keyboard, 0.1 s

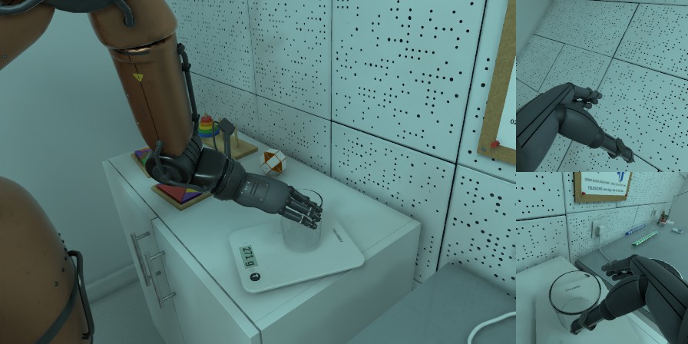R 24 367 542, 39 75 53, 81 -2 -58, 81, tips 12 -10 103, 17 88 105, 3 90 106, -11 90 102. L -157 -61 825, 100 -2 9, 9 40 -91, 81, tips 13 10 103, 18 -89 104, 3 -89 105, -11 -90 102. Camera 1289, -4 48 87, 100 9 0

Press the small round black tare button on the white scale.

R> a7 f6 s14 k3 e1 l2
